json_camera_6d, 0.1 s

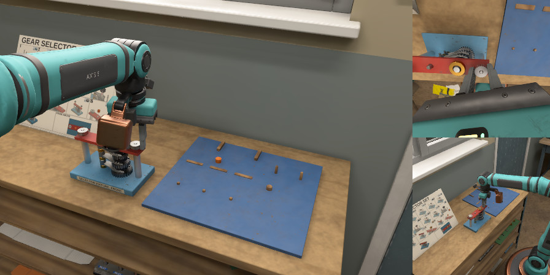R -181 16 908, -3 85 52, 99 8 -7, 27. Base. Camera 619, 3 -85 -52
{"arm": {"position": [-0.181, 0.016, 0.908], "rotation": [0.097, -0.516, 0.851, 0.995, 0.079, -0.066], "gripper": 0.027}, "base": [0.000, 0.000, 0.000]}

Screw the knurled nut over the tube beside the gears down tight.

{"arm": {"position": [-0.181, 0.015, 0.908], "rotation": [0.115, -0.514, 0.850, 0.993, 0.088, -0.081], "gripper": 0.014}, "base": [0.000, 0.000, 0.000]}
